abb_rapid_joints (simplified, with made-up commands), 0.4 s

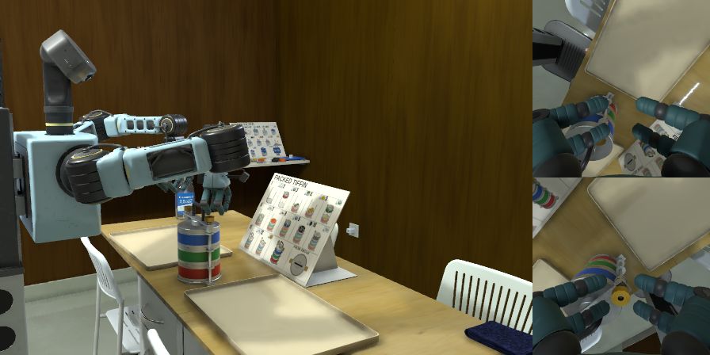R joints 104 30 -95 103 -78 89 24, 439 -67 205, 1 0 -100, -67 -75 0, 28, tips 19 -23 109, 19 22 108, -19 22 109, -19 -22 109. L joints 112 54 -100 115 -76 92 90, 421 196 225, 0 1 -100, 87 50 0, 27, tips 18 22 108, 19 -21 109, -19 -21 108, -19 21 108. Torso joints 628. Base. Camera -167 -1255 524, 54 83 -16, 84 -54 1
T_ROB_R: MoveAbsJ [103.8,29.9,-94.9,102.7,-78.5,89.3,24.0], v10, fine, tool0;
T_ROB_R: g_MoveTo 28.0;
T_ROB_R: Set_thumb [18.6,-22.5,108.8];
T_ROB_R: Set_index [18.6,21.7,108.2];
T_ROB_R: Set_middle [-18.6,21.8,108.6];
T_ROB_R: Set_ring [-18.6,-21.6,108.6];
T_ROB_L: MoveAbsJ [111.7,54.1,-99.9,114.7,-75.5,92.3,89.8], v10, fine, tool0;
T_ROB_L: g_MoveTo 27.5;
T_ROB_L: Set_thumb [18.2,22.4,108.3];
T_ROB_L: Set_index [18.6,-21.2,108.5];
T_ROB_L: Set_middle [-18.6,-21.0,108.2];
T_ROB_L: Set_ring [-18.6,21.1,108.3];
Set_torso [627.9];
Set_base [0.0,0.0,0.0];

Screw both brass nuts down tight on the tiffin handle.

T_ROB_R: g_MoveTo 30.8;
T_ROB_R: Set_thumb [18.6,-23.4,109.3];
T_ROB_R: Set_index [18.6,23.3,108.9];
T_ROB_R: Set_middle [-18.6,23.4,109.4];
T_ROB_R: Set_ring [-18.6,-23.2,109.4];
T_ROB_L: MoveAbsJ [110.1,48.1,-99.1,114.0,-75.8,90.1,90.2], v100, fine, tool0;
T_ROB_L: g_MoveTo 31.1;
T_ROB_L: Set_thumb [18.1,23.4,108.8];
T_ROB_L: Set_index [18.6,-23.3,109.4];
T_ROB_L: Set_middle [-18.6,-23.2,109.1];
T_ROB_L: Set_ring [-18.6,23.1,109.3];
Set_base [-0.2,0.0,0.0];
